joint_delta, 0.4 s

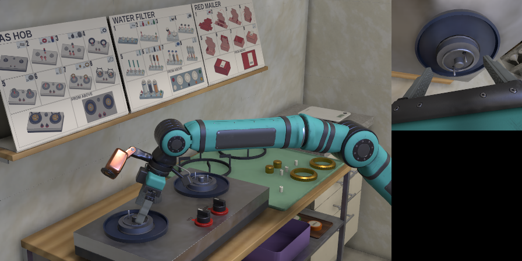R joints -47 40 47 -5 69 12, 786 764 134, 33 24 -91, -59 80 0, 102. Camera -75 1906 831, 49 -81 -31, -86 -51 0

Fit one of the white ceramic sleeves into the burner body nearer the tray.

R518380674512480482500
